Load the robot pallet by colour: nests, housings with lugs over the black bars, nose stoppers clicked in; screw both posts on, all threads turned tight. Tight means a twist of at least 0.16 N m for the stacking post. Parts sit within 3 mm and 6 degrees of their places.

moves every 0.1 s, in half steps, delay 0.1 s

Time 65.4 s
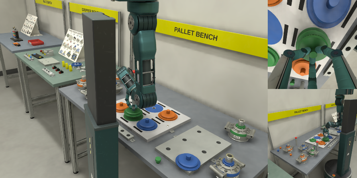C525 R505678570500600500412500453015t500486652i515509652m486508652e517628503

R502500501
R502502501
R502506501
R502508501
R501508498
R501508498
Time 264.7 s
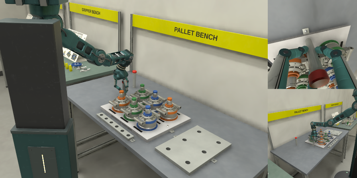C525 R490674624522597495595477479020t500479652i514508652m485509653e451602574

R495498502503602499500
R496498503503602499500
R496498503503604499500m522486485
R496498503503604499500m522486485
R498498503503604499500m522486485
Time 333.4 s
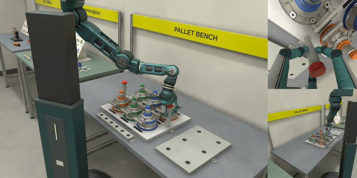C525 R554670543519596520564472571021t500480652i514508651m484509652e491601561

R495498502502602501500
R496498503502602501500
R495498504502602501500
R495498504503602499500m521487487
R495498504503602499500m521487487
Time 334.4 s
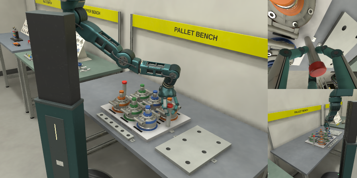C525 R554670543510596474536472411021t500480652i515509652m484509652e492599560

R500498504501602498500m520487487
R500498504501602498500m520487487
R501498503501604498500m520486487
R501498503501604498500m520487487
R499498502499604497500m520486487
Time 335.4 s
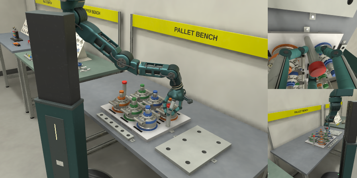C525 R554670542472596498404472493021t500479652i515509651m484509652e490601561

R501498503499538497500m520486487
R501498503498514499500m520486486
Rm519486486
Rm519486486
Rt500512495i486492493m515489491
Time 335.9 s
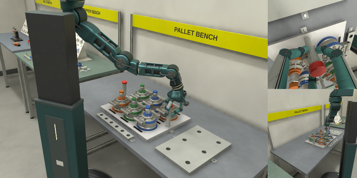C525 R554670542473596503404472510021t500479652i515509651m484509652e490602561

R503498504501496498500t500504499i495497498m505496498
R503498506500488500500t500499500i501500500m499500500
R503498506500468500500t500499500
R502500508500444500500t500498499i501501499m499501499
R502500505500420500500t500498500i501500499m498501500
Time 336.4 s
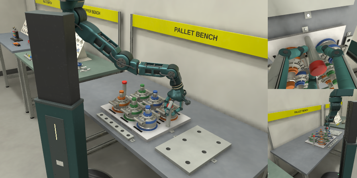C525 R554670543473596496405472488025t500477652i518510653m483510652e490601561

R500498504500404500500t500498500m497502500
R501498503501398498500t500499500m498501500
R498500503500398500500t500501500
R496500503500398500500
R496498503502396501500t500501500i498499499
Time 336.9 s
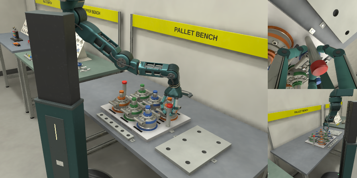C525 R554670543485596477445472421029t500476652i520511652m481511652e490601561

R497498501502398501500
R497498501500398500500
R496500500500398500500i498499499
R496500500499398502500
R497498498499398502500
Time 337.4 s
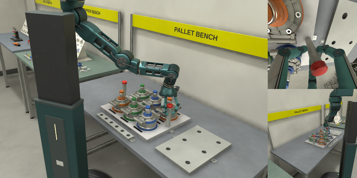C525 R554670543511596474534472410028t500477652i519511652m481511652e491600561

R497498498500396500500
R497498496500398500500
R499500497500398500500i500500501
R499500497500398500500i500500501
R499500497497396501500i502501500m498501500
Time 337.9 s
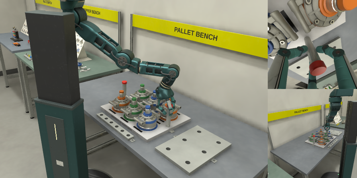C525 R554670543528596497595472486028t500477652i518510652m481511652e492599561

R501500498497398501500t500499500i502501500
R501500498500398500500i503502500
R501498498500398500500
R501500498498398499500
R503500499498398499500
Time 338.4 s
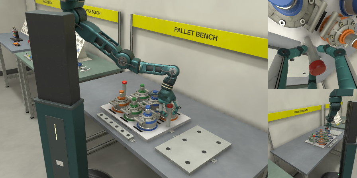C525 R554670543521596519572472564032t500476652i521512652m479512652e492599561

R503500499498398499500
R504498500498398499500
R503500502500398500500
R503500502500396500500
R503500499498396499500
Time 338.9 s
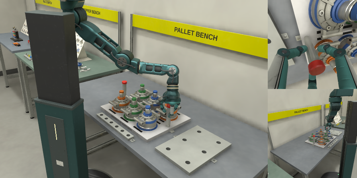C525 R554670543494596528479472594033t500475652i521512652m479512652e491600561

R503500502498398499500
R503500502498402499500
R502500501501414498500
R500500500501432498500
R500500500500462500500
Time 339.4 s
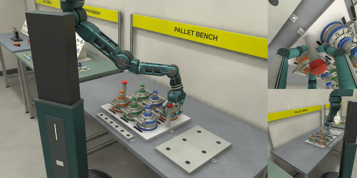C525 R554670543476596514416473547033t500476652i521512652m479512652e490601561

R500500500500486500500
hold
R498500499
hold
R498500499500502500500t500502500i498499500m501499500
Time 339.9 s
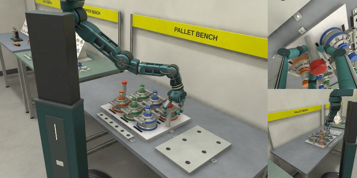C525 R554670543475596512413473542033t500476652i521512652m479512652e490601561

R498500499500506500500t500504500i497498500m503498500
R497502498500510500500t500504500
R497502498500508500500t500504500i496498500m503498500
R497500501500508500500t500499500i496498500m503498500
R497500501500528500500m503498500
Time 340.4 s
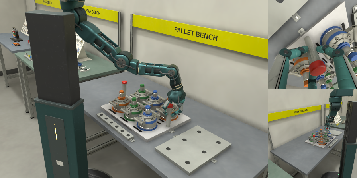C525 R554670542477596514416473548025t500479653i517510652m482510652e490602561

R496500500500554500500i501500500m504498500
R497500498500578500500t500501500i499500500m501500500
R497500498499594502500t500509497i492495496m507496496
R497500498499602502500t500516494i483490491m515491491
R497500498500604500500t500519491i480488487m521488487
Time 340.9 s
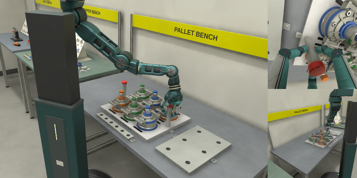C525 R554670543489596525461473588023t500478653i515509652m483510652e490602561

R496498500500602500500i481489488
R496498500502602501500
R496498500502602501500t500514494i485491492m518489490
R496498500502602501500t500511495i488493494m514491492
R495498502502602501500t500513494i486492492m517490490
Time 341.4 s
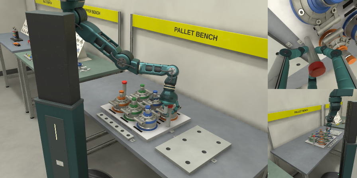C525 R554670543515596523550472582021t500479652i514508651m484509652e490601561

R495498502502602501500t500515493i484491490m519489489
R495498502502602501500t500517492i482489489m521487487
R495498502502604501500
R495498502502604501500
R494498503502602501500
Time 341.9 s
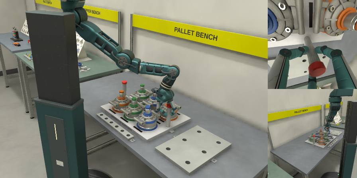C525 R554670543528596501596472506021t500479652i514508651m484509652e491600561

R495498504503602499500
R495498504503604499500
R495498504503604499500
R495498504503602499500
R496498503501602498500
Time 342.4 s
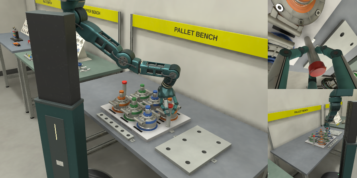C525 R554670543515596476552472419021t500479652i514508652m484509652e492599560

R498498503501604498500
R498498503501604498500
R498498503501602498500
R498498503501604498500
R499498502501604498500
